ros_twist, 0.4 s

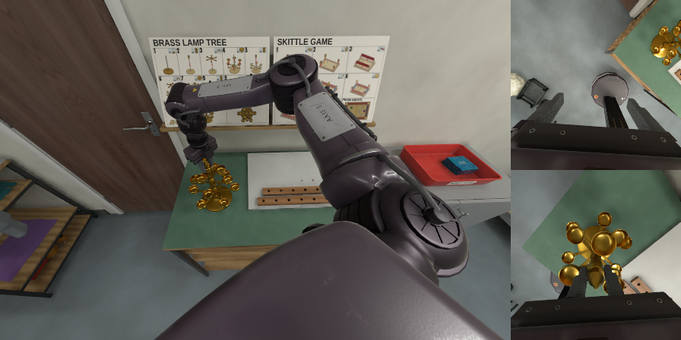R 582 -175 244, 1 0 -100, 26 -97 0, 29. L 416 233 502, 0 0 -100, 0 -100 0, 110. Base. Head -39 50. Camera 117 -47 754, 50 -40 -77, -62 -78 0

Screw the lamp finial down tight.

right_twist: {linear: {x: -0.001, y: -0.001, z: 0.000}, angular: {x: 0.01, y: 0.01, z: -1.54}}
right_gripper: {position: 0.000}
left_twist: {linear: {x: 0.000, y: -0.001, z: 0.000}, angular: {x: 0.00, y: 0.00, z: 0.00}}
left_gripper: {position: 0.110}
cmd_vel: {linear: {x: 0.000, y: 0.000}, angular: {z: 0.000}}
head: {pan: 0.00, tilt: 0.00}
